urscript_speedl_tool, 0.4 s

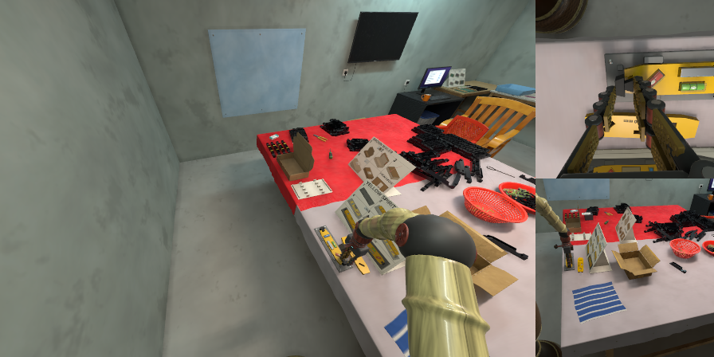R 406 920 411, 0 100 -1, -31 1 95, 25. Base. Camera 974, 0 66 75, 100 0 0

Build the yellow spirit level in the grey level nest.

speedl(in_tool([0.001, 0.001, 0.022, 0.00, 0.00, 0.00]), a=5)
rq_move(224)
set_base([0.000, 0.000, 0.000])
